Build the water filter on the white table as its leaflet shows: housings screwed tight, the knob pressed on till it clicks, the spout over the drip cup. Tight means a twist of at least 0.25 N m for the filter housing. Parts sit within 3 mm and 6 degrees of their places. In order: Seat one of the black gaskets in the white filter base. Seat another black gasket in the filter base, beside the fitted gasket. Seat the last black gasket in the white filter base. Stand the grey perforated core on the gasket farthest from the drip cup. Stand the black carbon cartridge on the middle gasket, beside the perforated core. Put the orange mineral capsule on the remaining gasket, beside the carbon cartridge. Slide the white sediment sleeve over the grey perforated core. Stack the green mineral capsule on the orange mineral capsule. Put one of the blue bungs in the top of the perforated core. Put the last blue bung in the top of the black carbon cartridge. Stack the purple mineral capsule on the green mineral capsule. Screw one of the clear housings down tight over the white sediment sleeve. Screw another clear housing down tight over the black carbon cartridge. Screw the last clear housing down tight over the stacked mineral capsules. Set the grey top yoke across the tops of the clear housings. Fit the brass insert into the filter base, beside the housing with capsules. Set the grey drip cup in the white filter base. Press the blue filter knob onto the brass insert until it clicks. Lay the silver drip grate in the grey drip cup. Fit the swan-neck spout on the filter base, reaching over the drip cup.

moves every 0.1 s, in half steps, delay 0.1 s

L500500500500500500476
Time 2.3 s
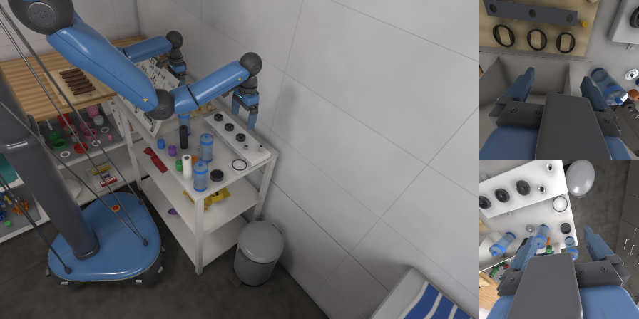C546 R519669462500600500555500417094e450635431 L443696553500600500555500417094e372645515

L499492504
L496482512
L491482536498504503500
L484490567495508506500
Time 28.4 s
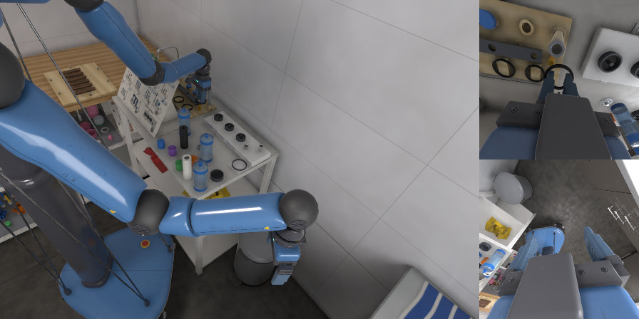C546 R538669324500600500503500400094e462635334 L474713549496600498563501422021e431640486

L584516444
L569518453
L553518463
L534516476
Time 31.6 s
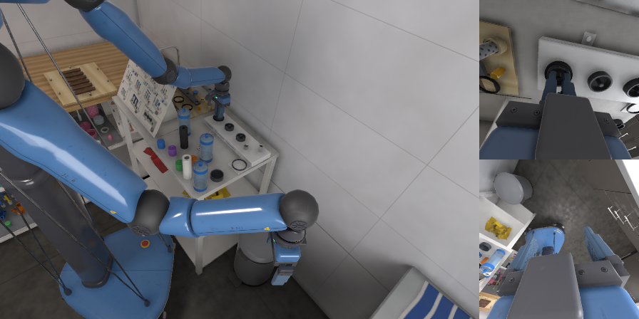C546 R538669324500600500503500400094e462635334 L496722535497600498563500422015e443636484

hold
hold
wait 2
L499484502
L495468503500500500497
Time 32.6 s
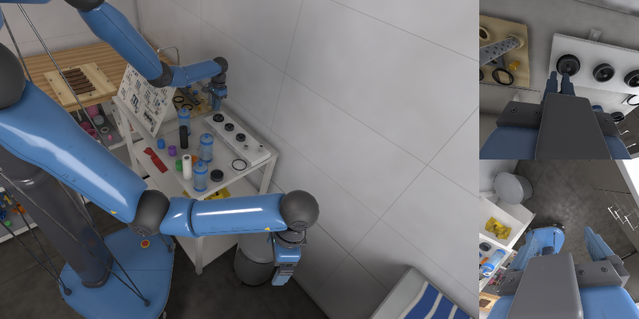C546 R538669324500600500503500400094e462635334 L490712539497600498563500422011e439639483

L403502566
L402510567500500500500
L402514567
L402514567
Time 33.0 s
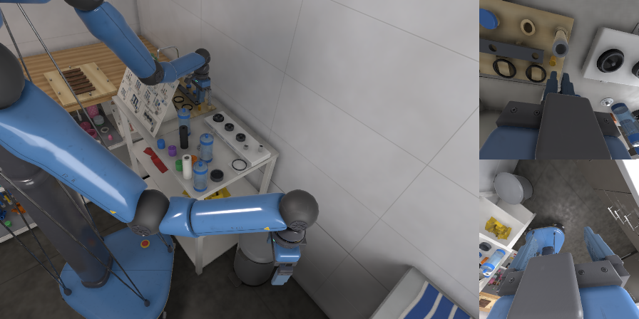C546 R538669324500600500503500400094e462635334 L468713554497600497563500422011e430640487

L403516566
L406520563
L420524554
L438530542
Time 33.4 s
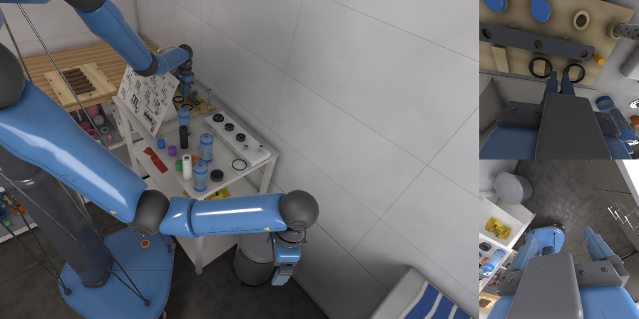C546 R538669324500600500503500400094e462635334 L447717568497600497563499422011e424637496

L463528527
L484522513
L495512503
hold
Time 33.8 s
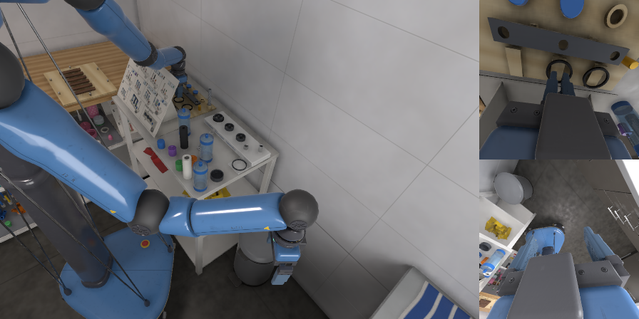C546 R538669324500600500503500400094e462635334 L440723573497600497563500422011e422631504

hold
hold
hold
hold
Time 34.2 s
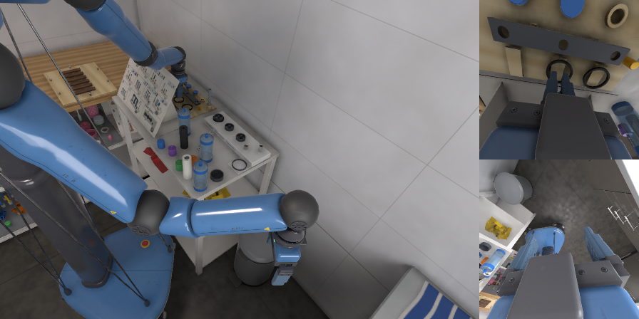C546 R538669324500600500503500400094e462635334 L440723573497600498563500422011e422631505

hold
hold
L500510500501500498500
L500522500
L500522500
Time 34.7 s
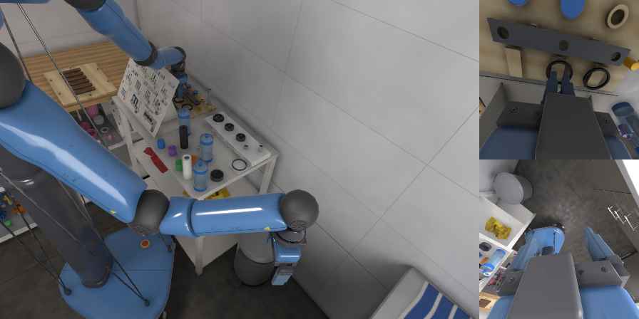C546 R538669324500600500503500400094e462635334 L440724573497600498563500422011e422631505

L502516501500500500512
L500510500
L500504500
hold
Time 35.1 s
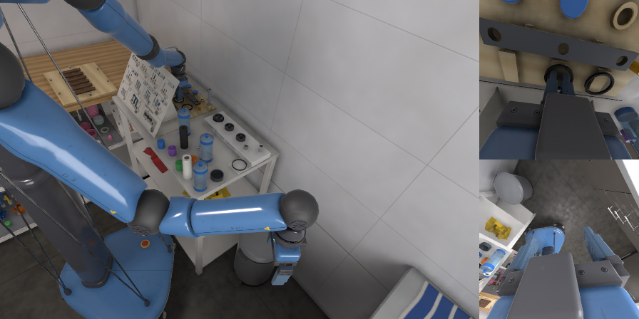C546 R538669324500600500503500400094e462635334 L440728573498600498563500422011e423627509

hold
hold
hold
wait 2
L500482500
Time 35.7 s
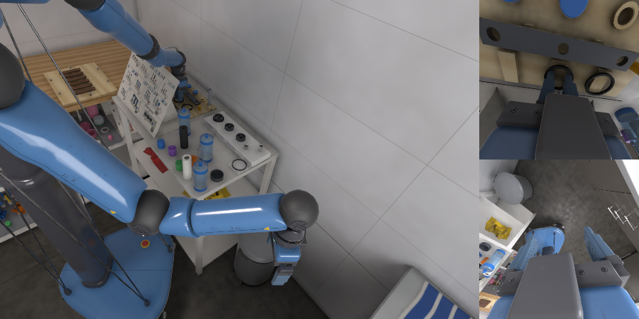C546 R538669324500600500503500400094e462635334 L440728573497600498563500422021e423626509

L502462501
L506444502
L511434509
L514448511
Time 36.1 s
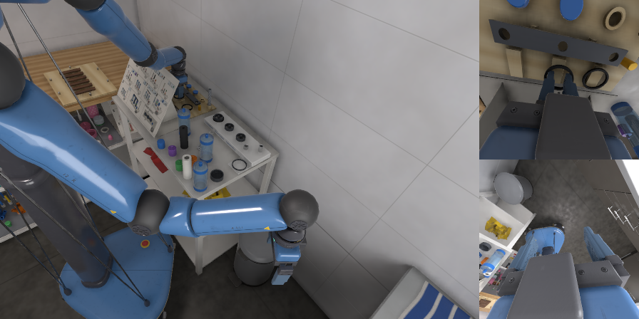C546 R538669324500600500503500400094e462635334 L441721573498600498563500422021e422632503

L516472513
L511490509
hold
hold
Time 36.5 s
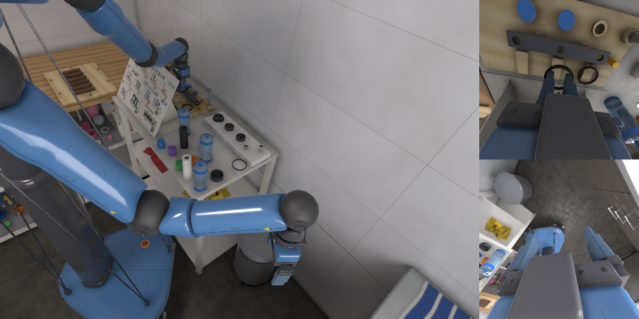C546 R538669324500600500503500400094e462635334 L444713576497600498563500422021e423631504

hold
B501499500
B505493500
B513482499
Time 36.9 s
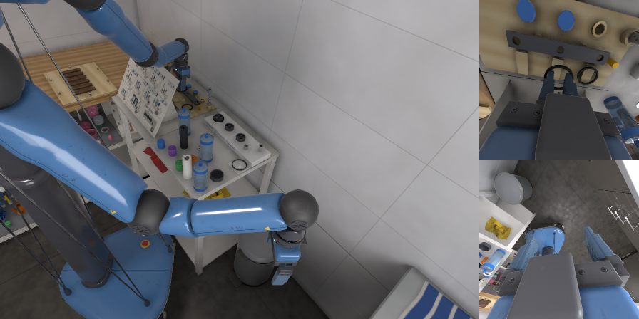C546 R538669324500600500503500400094e463635333 L444713576498600498563500422021e423631504

B520473499
B523469500
B522471500
B516478499
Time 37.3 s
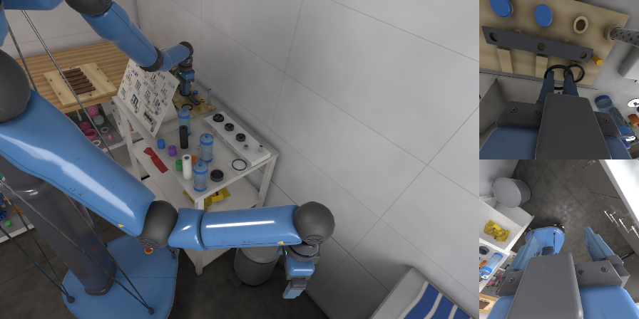C546 R545668314500600500503500400094e470635323 L452714566498600498563500422021e431631494

B507490500
hold
hold
hold
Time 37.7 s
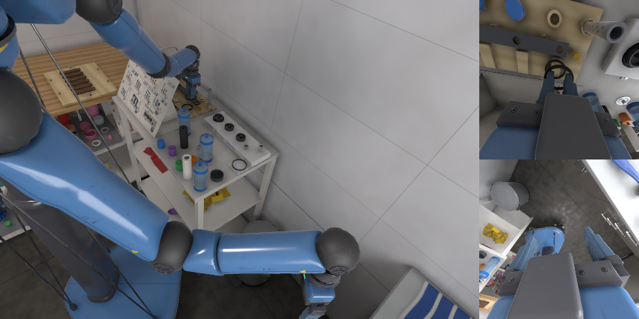C546 R551670306499600501503501400094e475635317 L458712558497600499563501422021e436631487

L501498498
hold
hold
hold
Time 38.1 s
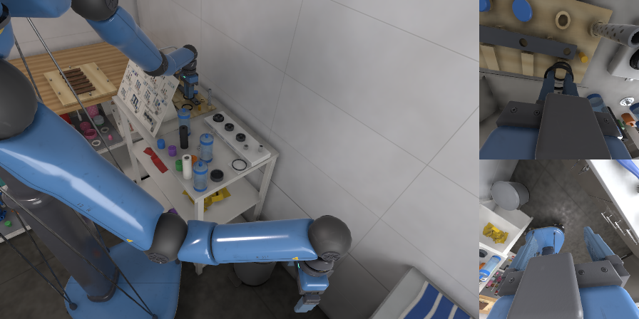C546 R550669309500600500503500400094e475635318 L456714560498600498563500422021e435631488

hold
hold
B500500500
hold
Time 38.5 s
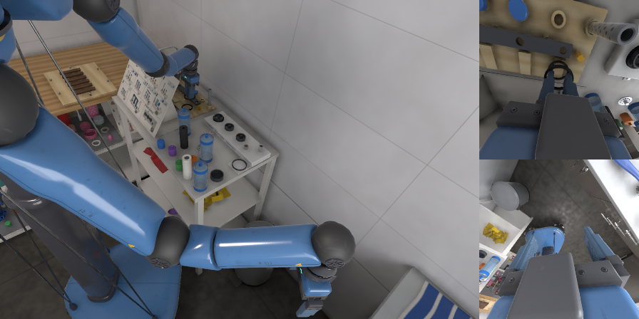C546 R550669308500600500503500400094e475635317 L456713560497600498563500422021e435631488

L504492495
L506484492
L518482484
L534488474
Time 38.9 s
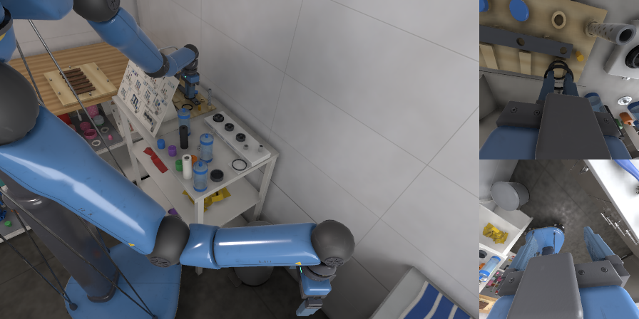C546 R551669307500600500503500400094e475635317 L457712559497600498563500422021e435632487

L552498457
L573504444
L586508431
L589510428
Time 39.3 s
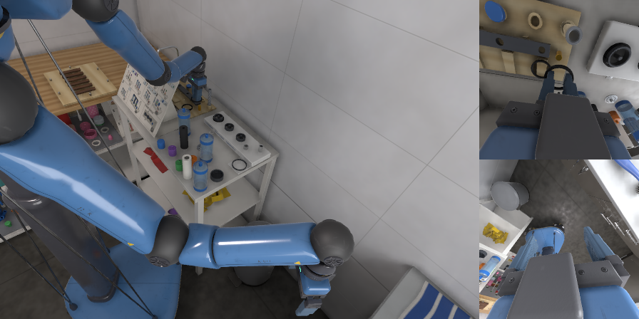C546 R550669308500600500503500400094e475635317 L469711550497600498563500422021e439636479

L589512428
L589512430
L585512432
L584514434
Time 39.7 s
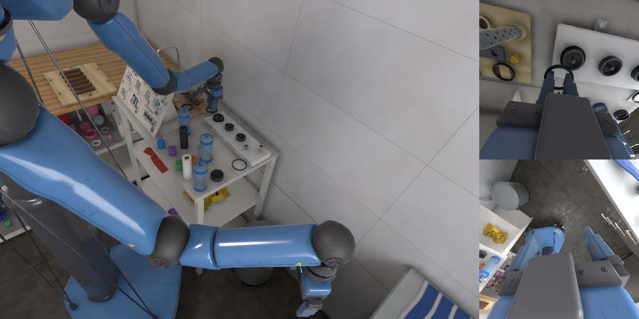C546 R550669307500600500503500400094e475635317 L489713534497600498563501422021e446639471

L576516440
L564518449
L544516464
L526514480
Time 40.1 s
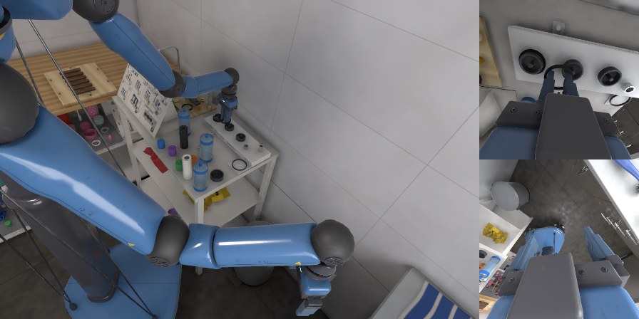C546 R550669307500600500503500400094e475635317 L506717521497600498563500422021e453638467

L510510490
hold
hold
hold
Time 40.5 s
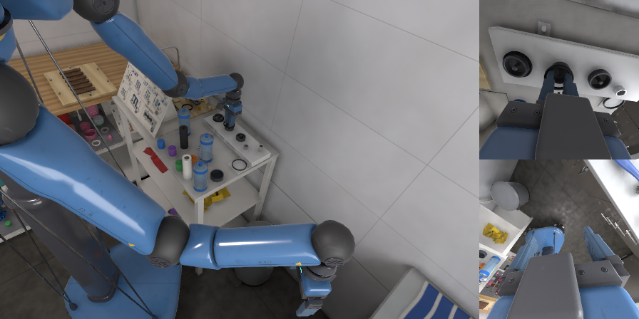C546 R550669307500600500503500400094e475635317 L509719518497600498563500422021e455637467

L500500500
hold
hold
hold
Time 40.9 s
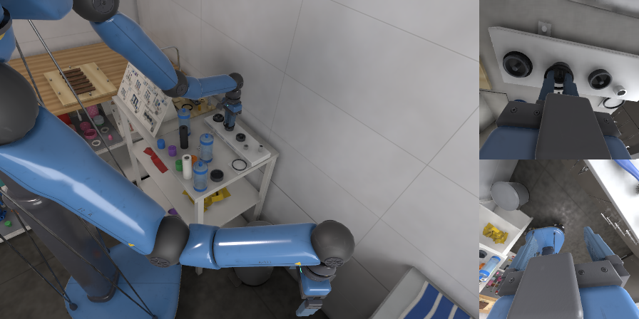C546 R550669307500600500503500400094e475635317 L509719518497600498563500422021e455637467

hold
hold
L499498502
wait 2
L500500500
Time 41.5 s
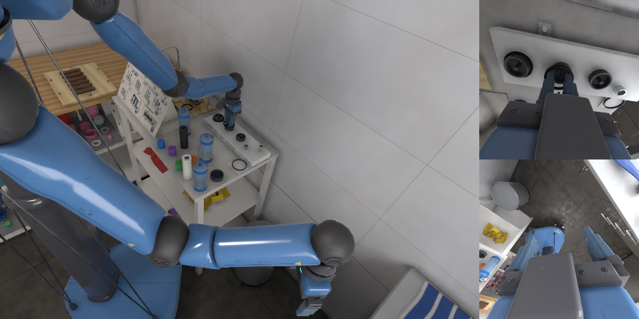C546 R550669307500600500503500400094e475635317 L509719518497600498563500422021e455637467

L501506498
L503510497
L503508497
L501504498
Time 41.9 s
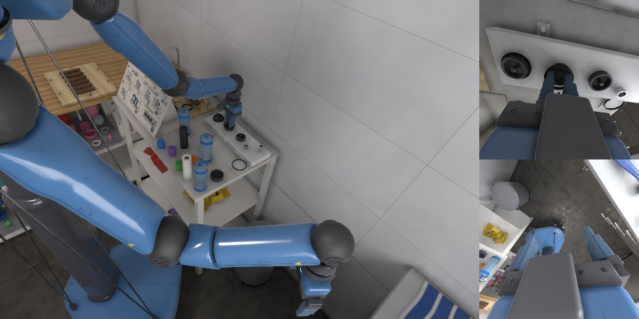C546 R550669307500600500503500400094e475635317 L510721518497600498563500422021e456637467

L500504500
L500504500
hold
hold
L500502500500500500493
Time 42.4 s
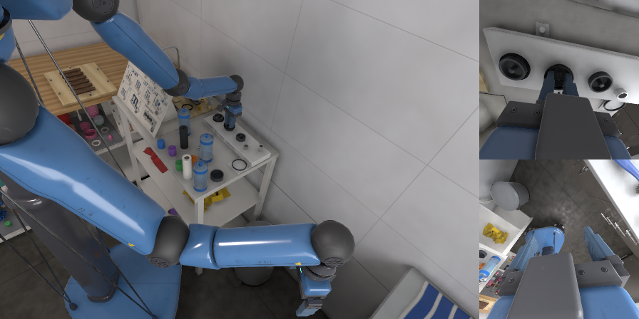C546 R550669307500600500503500400094e475635317 L510722517498600498563500422021e456636467

hold
hold
hold
hold
hold
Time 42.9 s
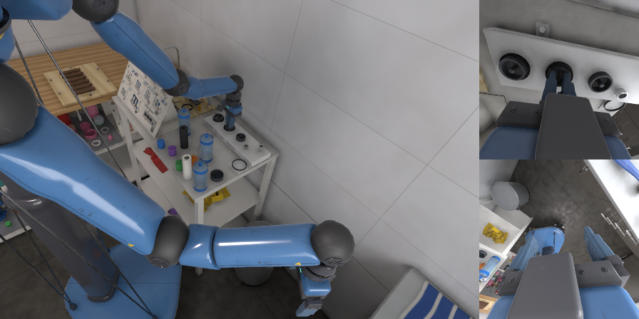C546 R550669307500600500503500400094e475635317 L510722517498600498563500422014e456636467

hold
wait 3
L496492502
L491484505500500500497
L472480519
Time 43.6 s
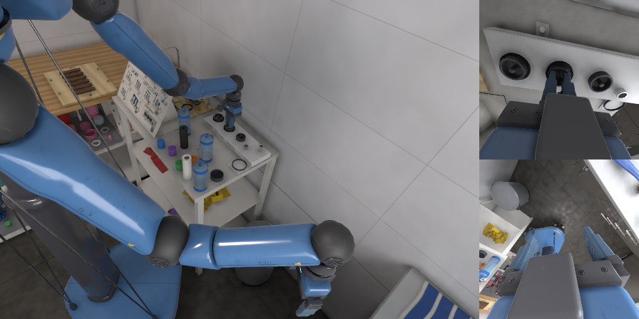C546 R550669307500600500503500400094e475635317 L510721518497600498563500422014e456637467

L450482534
L427488549
L412492562
L402498565
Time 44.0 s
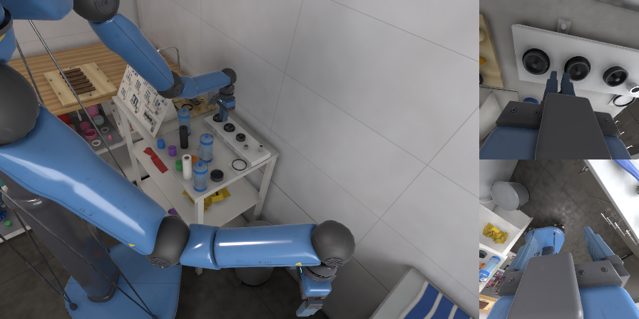C546 R550669307500600500503500400094e475635317 L499717525498600498563500422011e449639468

L403500566
L403500566
L403500566
L403502566500500503500
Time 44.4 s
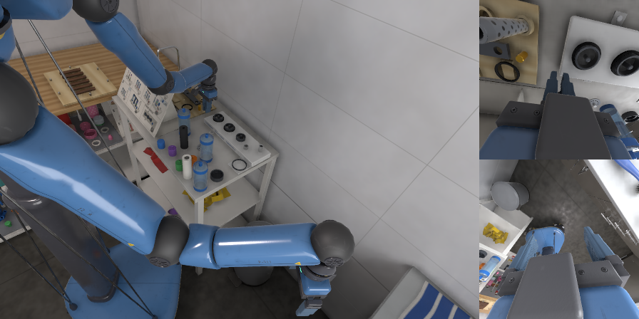C546 R550669307500600500503500400094e475635317 L477717540498600498562499422011e441639473

L407506561
L421512554
L438520542
L463524527
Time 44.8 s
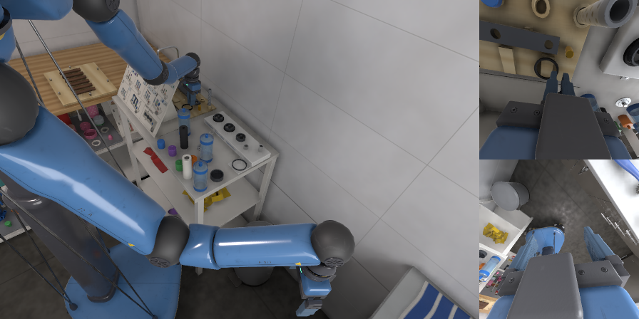C546 R550669307500600500503500400094e475635317 L457719553497600497562500422011e435635483

L486520512
L496510502
L500502500
L500500500
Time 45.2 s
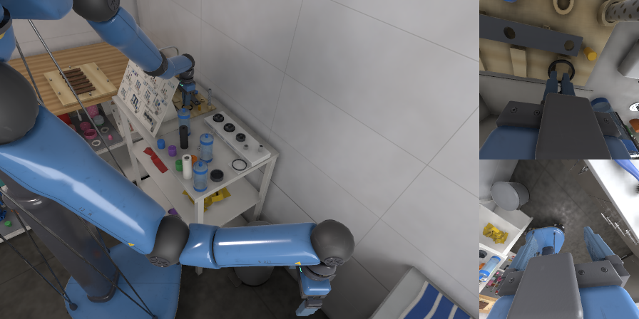C546 R550669308500600500503500400094e475635317 L452723557497600498562500422011e434631488

hold
hold
hold
hold
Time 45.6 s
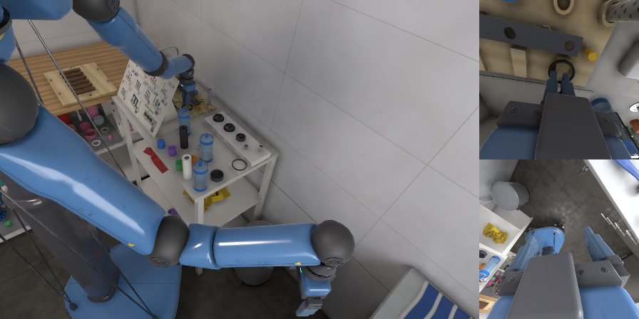C546 R550669307500600500503500400094e475635317 L452723557497600498562500422011e434631488

hold
L503510497
L505520497
L504520498
L503516500500500500512
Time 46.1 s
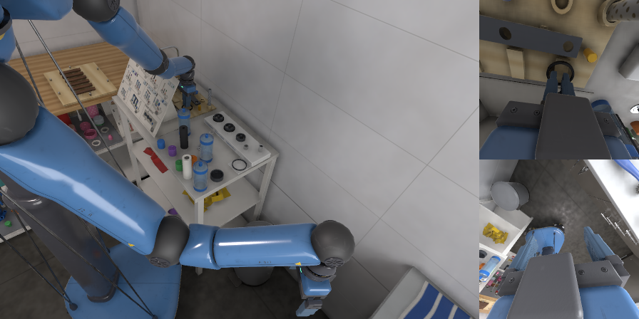C546 R550669307500600500503500400094e475635317 L453726556497600498562500422011e435629490

L501510498
L500504500
hold
hold
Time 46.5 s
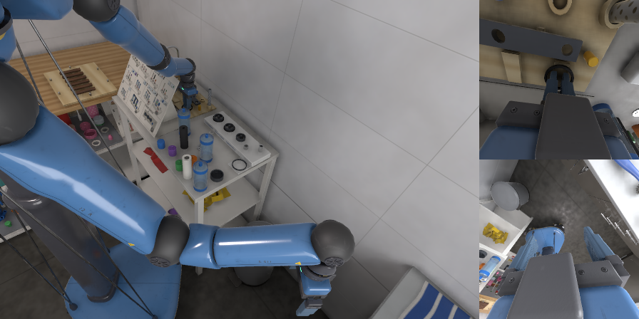C546 R550669308500600500503500400094e475635317 L453728556497600498562500422011e436627493

hold
hold
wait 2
L500486500
L503470497
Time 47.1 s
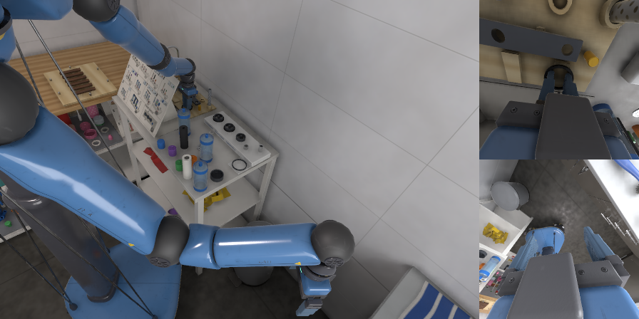C546 R550669307500600500503500400094e475635317 L453728556497600498562500422021e436627493

L517456485
L533450472
L555458454500502500500
L577472439497504500500
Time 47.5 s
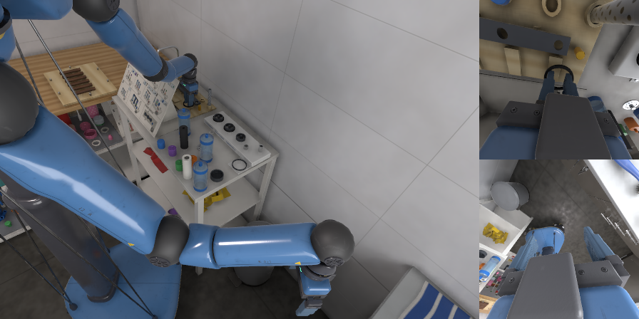C546 R550669307500600500503500400094e475635317 L457720553497600498562500422021e435635483

L586486431497504500500
L590496429500504500500
L589500428500506500500
L588500429
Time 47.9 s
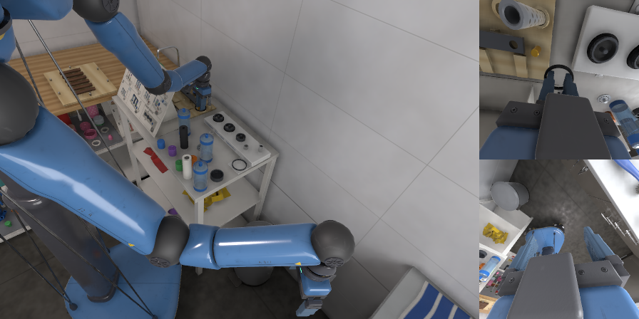C546 R550669307500600500503500400094e475635317 L475716539496600498560500420021e440640471

L588500429498504499500
L588500429498506499500
L588500429
L589500430500504500500
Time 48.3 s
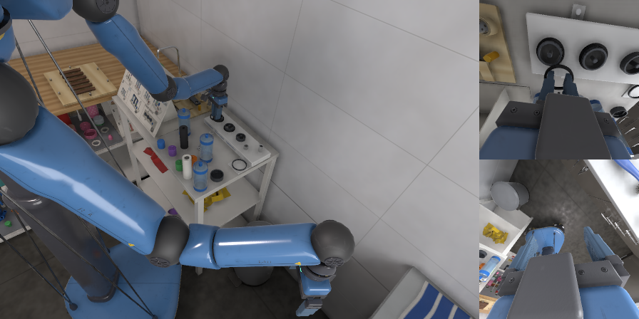C546 R550669307500600500503500400094e475635317 L495716523496600498557500418021e446642465

L586502431
L584502434498502499500
L572506442
L558508454
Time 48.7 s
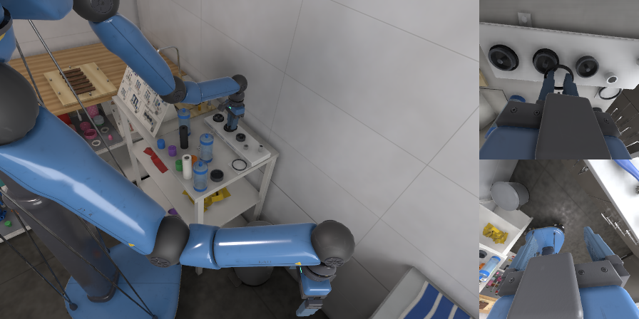C546 R550669307500600500503500400094e475635317 L514716507496600498555500417021e455639461

L535510469
L521510483
L508506493
L501502498
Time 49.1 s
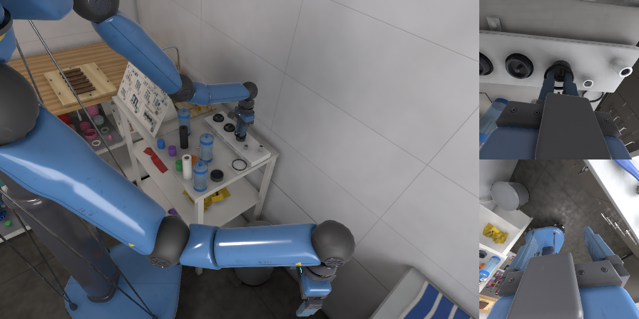C546 R550669307500600500503500400094e475635317 L524719500496600497555500417021e462636460

hold
hold
hold
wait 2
L500506500
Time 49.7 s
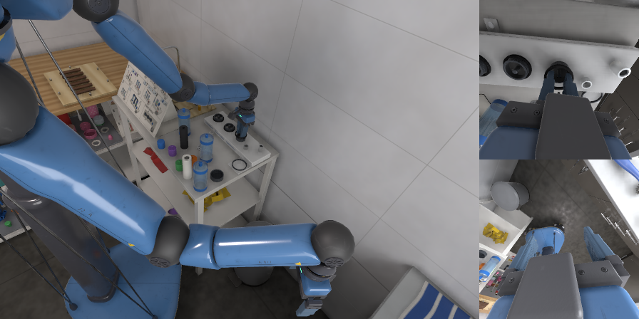C546 R550669307500600500503500400094e475635317 L524719500496600497555500416021e462636460

L500510500
L500508500
L500506500
L500504500
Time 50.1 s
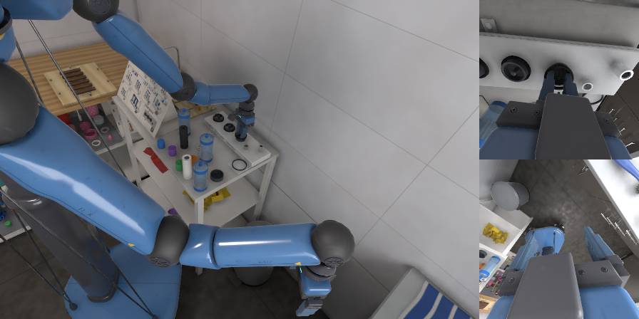C546 R550669307500600500503500400094e475635317 L524721500496600497555500416021e463636461

L500504500
hold
hold
hold
hold
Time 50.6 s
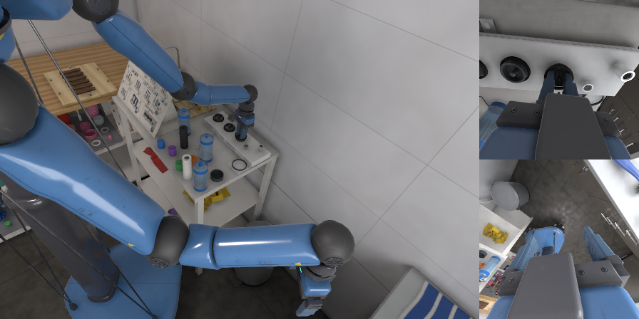C546 R550669307500600500503500400094e475635317 L524722500496600497555500416021e463635461

hold
L500500500500502500493
hold
hold
hold
